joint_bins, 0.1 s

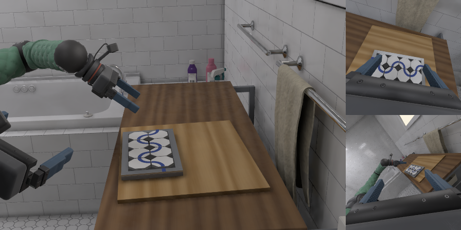R joints 46 24 -14 125 -83 70 12, 629 -50 1151, 8 99 -10, 91 -11 -41, 110. L joints -10 91 24 138 -125 77 66, 620 483 1026, 74 21 -64, 27 -96 0, 110. Torso joints 512. Base. Camera 970 -573 1404, -21 91 -36, 98 21 -4

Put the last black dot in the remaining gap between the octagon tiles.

done
